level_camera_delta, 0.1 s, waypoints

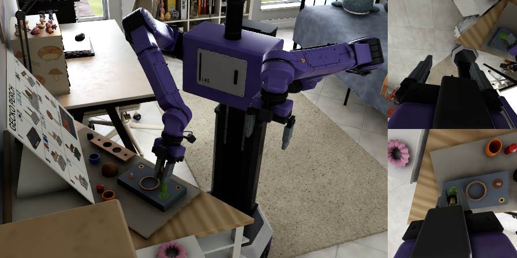R -73 879 1013, -22 94 -27, -79 0 62, 24. L 221 640 912, 1 100 2, -86 0 52, 94. Base. Camera 1006, 2 56 83, 100 -3 0

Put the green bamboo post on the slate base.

R501515501500500500476 L500500500 B499500500
